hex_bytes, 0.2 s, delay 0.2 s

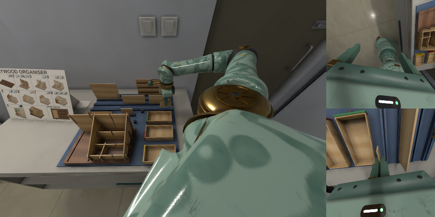R 16 452 484, -2 100 0, -12 0 99, 3. L -395 180 -116, 0 100 0, 48 0 88, 110. Base. Head -62 46. Camera 541, 0 72 70, 100 0 0

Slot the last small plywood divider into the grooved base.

9996A973081E837643FFF800800800800800800000800800800800800
